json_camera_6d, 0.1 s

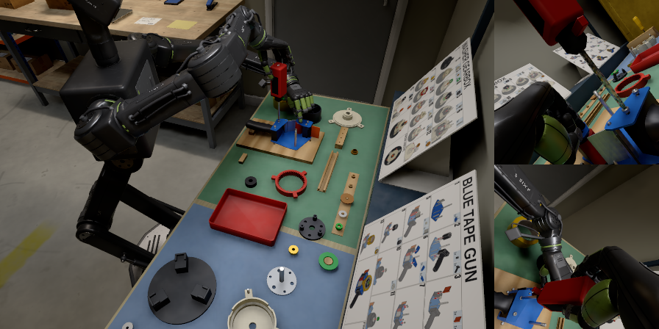R 95 -300 1051, 29 79 54, 62 -59 51, 35, tips 14 20 124, 20 70 125, 4 71 125, -13 71 122, -27 86 110. L 194 -161 1169, 23 97 7, -16 -4 99, 0, tips 21 -44 80, 17 -48 124, 6 -43 75, -10 -40 66, -22 -39 60. Base. Camera 799, -7 -71 -70
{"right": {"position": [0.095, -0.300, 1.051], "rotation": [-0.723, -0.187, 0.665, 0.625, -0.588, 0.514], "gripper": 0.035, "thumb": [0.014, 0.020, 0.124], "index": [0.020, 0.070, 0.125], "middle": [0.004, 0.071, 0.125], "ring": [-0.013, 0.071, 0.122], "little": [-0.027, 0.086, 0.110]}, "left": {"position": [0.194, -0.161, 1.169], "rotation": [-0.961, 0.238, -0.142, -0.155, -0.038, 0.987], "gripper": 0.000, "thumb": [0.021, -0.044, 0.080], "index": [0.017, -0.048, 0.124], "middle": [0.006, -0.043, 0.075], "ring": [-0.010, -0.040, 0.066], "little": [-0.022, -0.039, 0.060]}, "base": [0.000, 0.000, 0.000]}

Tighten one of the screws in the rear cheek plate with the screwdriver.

{"right": {"position": [0.095, -0.296, 1.055], "rotation": [-0.724, -0.186, 0.665, 0.626, -0.584, 0.517], "gripper": 0.020, "thumb": [0.017, 0.064, 0.105], "index": [0.020, 0.046, 0.117], "middle": [0.004, 0.057, 0.120], "ring": [-0.012, 0.064, 0.120], "little": [-0.028, 0.087, 0.110]}, "left": {"position": [0.193, -0.157, 1.176], "rotation": [-0.961, 0.236, -0.143, -0.159, -0.049, 0.986], "gripper": 0.000, "thumb": [0.021, -0.044, 0.080], "index": [0.019, -0.036, 0.119], "middle": [0.006, -0.043, 0.075], "ring": [-0.010, -0.040, 0.067], "little": [-0.022, -0.039, 0.060]}, "base": [0.000, 0.000, 0.000]}
